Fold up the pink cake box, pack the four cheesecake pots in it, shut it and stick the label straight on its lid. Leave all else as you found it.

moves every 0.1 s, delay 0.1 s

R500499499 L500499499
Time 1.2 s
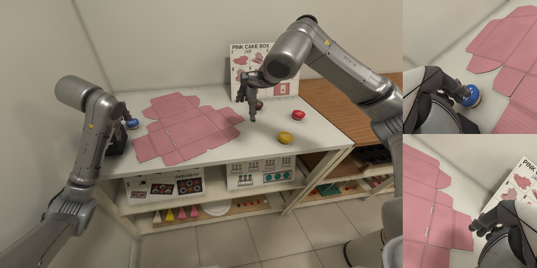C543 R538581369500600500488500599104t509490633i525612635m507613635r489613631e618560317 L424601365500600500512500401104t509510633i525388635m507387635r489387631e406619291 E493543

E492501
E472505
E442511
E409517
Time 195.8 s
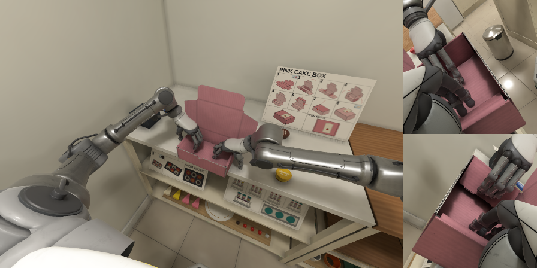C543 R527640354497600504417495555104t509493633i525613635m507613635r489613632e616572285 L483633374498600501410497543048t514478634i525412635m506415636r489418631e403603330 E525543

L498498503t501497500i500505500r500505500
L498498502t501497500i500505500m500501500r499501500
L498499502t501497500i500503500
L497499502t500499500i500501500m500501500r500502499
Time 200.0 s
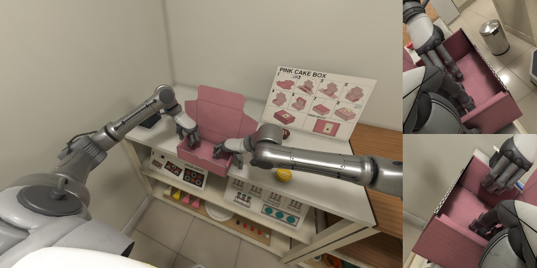C543 R527640354497600504417495555104t509493633i525613635m507612635r489613632e617572284 L481632376492600503410492543017t517462633i525429635m507428635r489428631e403601331 E525543

Rm500490503 Lt501475490i499512497r500503499
Lt501474489m499506498
Lt502473488i498512496
L501499499499500499500t502471488i498513496
L500499500498500497500t502470487m500506498
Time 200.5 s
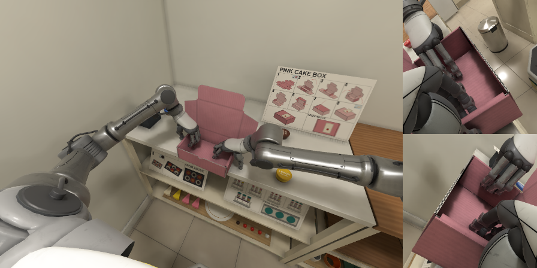C543 R527640354497600504417495555104t509493633i525613635m506612635r489613632e617572284 L481632376492600504410491543017t517462633i524430635m506429635r489429631e403601331 E525543

L500499500497500494500t502470487
L499499500496500491500t502471487i499514496
Rm501490503 L499498500495500488500t502471487
L500498500495500487500t501472486i499514495m500507497
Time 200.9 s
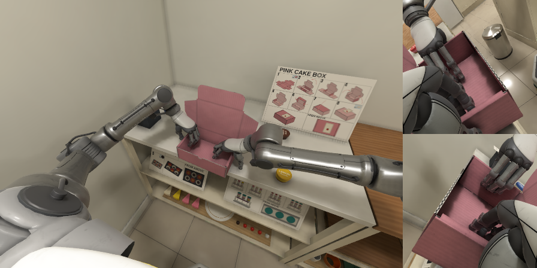C543 R527640354497600504417495555104t509493633i525613635m506612635r489613632e617572284 L481632376500600500410500544016t517461633i525430635m506428635r489429631e402602330 E525543

L500498500494500488500t501472487
Rm501491503 L500498500495500489500t501472487
L501498500496500492500t501473488r500503499
L502498499499500497500t501473488
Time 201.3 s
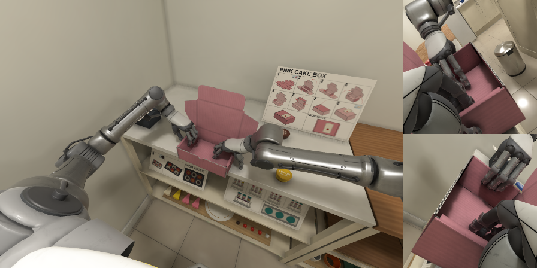C543 R527640354497600504417495555104t509493633i525613635m507612635r489613632e617572284 L481632376518598492412520543014t517459633i525430635m507429635r489429631e401605326 E525543

Rm500492503 L503499499502500503500t501473488
L504500498504500508500t500473488
L504501498505500511500t500474488
L504501499505500511500t500473488
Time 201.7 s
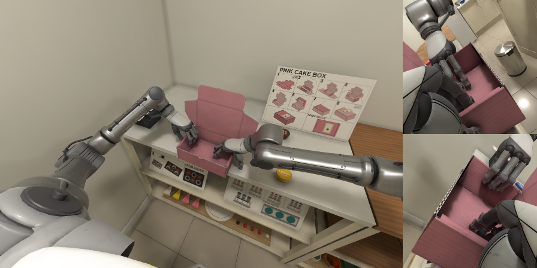C543 R527640354497600504417495555104t509493633i525613635m506612636r489613632e617572284 L481632376511599495411512543014t517460633i525431635m507430634r489430630e401603328 E525543

L503502499504500509500t500473488i498513496m500505499r500502500
Rm501492502 L502503499503499506500t500472487
Lt500472487
Lt500472487
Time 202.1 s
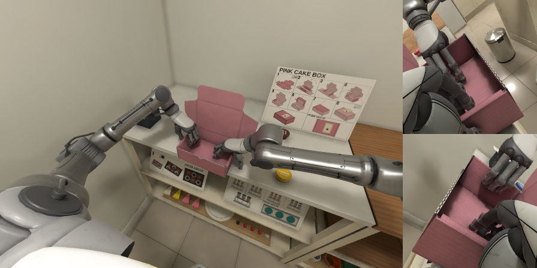C543 R527640354497600504417495555104t509493633i525613635m506612636r489613632e616572285 L481632376501600500410500543014t517461633i525431634m507430634r489430630e402602330 E525543

Lt500472487
Lt500472487
Lt500473488i499512497
L501503500t500486495i499506499m500502500r500501500
Rm501493502 L501502500501500502500t500502501i500497501m500497502r500498501
L502502499501500504500t501490497i499504499m500501500r500500501
L503501499502500505500t502478492i499511497m499505499r500502500
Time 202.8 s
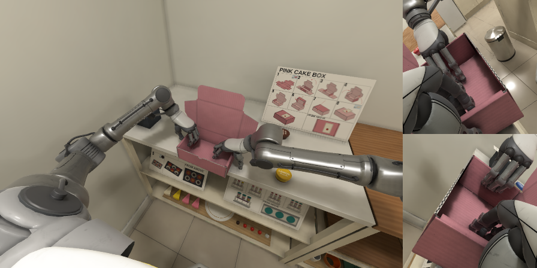C543 R527640354497600504417495555104t509493633i525613635m507613635r489613632e616572285 L481632376499600501410499543018t516462634i525429635m507428635r489429631e402601330 E525543

L503499499502500505500t504469486i498517494m499509496r500505499
L503499498503500504500t504470486i498515495m500508497
Rm500493503 L503498499502500504500t504469486i498515495r500504499
L503498499501500503500t504469486
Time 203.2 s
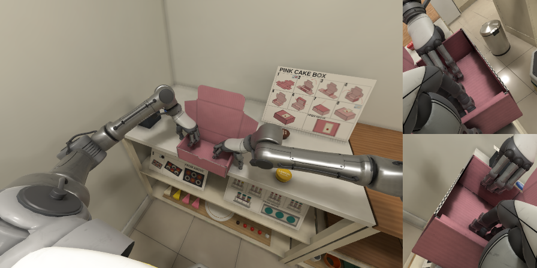C543 R527640354497600504417496555104t509493633i525613635m507612635r489613632e616572285 L481632376493600504410492543015t517462634i524431634m507430634r489430631e403600331 E525543

Lt504469486
Lt504468486
L501499500500500499500t504468486i499514496
Lt504468486
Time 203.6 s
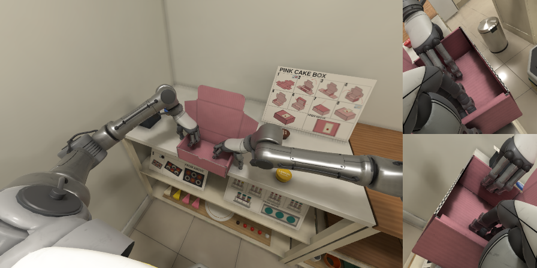C543 R527640354497600504417495555104t509493633i525613635m506612635r489613632e617572284 L481632376491600504410491543015t517462634i524431634m507430634r489431631e403600331 E525543

Rm501494503 L500499500499500496500t504469486
L500499500497500493500t504469485i498514495r500504499
L499499501495500491500t504469486
L499499501495500489500t504469486e501510494
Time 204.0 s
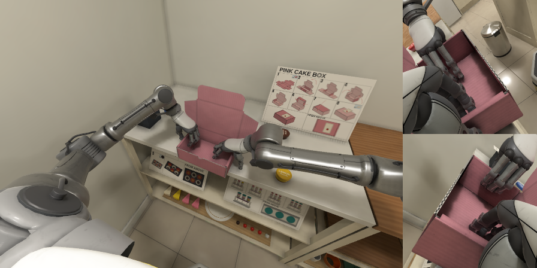C543 R527640354497600504417495555104t509493633i525613635m507612635r489613632e617572284 L481632376499600500410499543014t517461634i525431635m507430634r489430631e402602330 E525543

L499499501495500488500t504470486
L500498500494500487500t503471486
L501498500495500490500t503471487r500505498
L501498499497500493500t503472487
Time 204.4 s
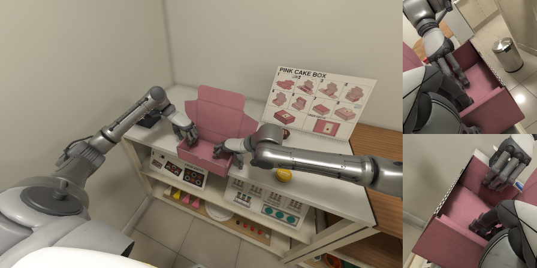C543 R527640354497600504417495555104t509493633i525613635m507612635r489613632e617572284 L481632376514599493411515543012t517459633i524432635m507431634r489431631e401605327 E525543

Rm500495502 L502499499499500498500t503472487m499506498
L504499499502500504500t503472487
L504500498505500509500t503472487
L504501498506499512500t503472488
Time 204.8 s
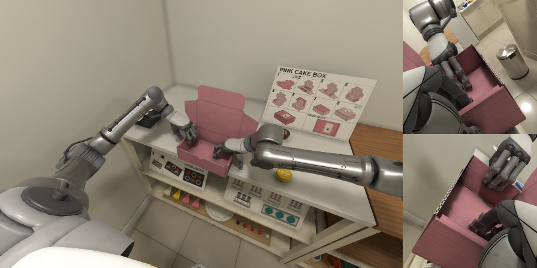C543 R527640354497600504417495555104t509493633i525613635m507612635r489613632e617572284 L481632376516598492412518543011t517459633i524432634m506431634r489431631e402605327 E525543

Rm500495502 L504502498505499511500t503472487r500503499
L503502499504500508500t503472487
Rm500495503 L502503499502500505500t503471486
Lt503471487m500504499r500502500
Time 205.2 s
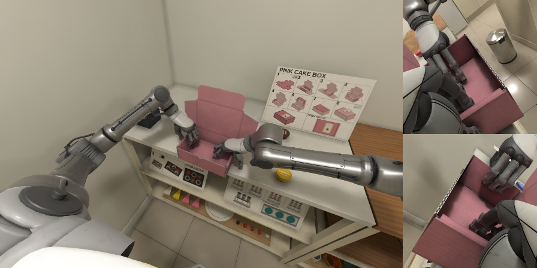C543 R527640354497600504417496555104t509493633i525613635m506613635r489613632e617572285 L481632376501600500410501544011t517460633i524433634m506432633r489432630e402602330 E525543

Rm501495503 Lt503471487
Lt503471486
Lt503471486
Lt503471486r500503499
Lt503471486
Lt503471486
Lt502471486r500502500
Rm500495502 Lt502471486i499511497
Lt502471486
Lt502471486r500503499
Lt501477490i499508498m500502500
L501503500500500502500t501481492i499506498m500501500r500502500
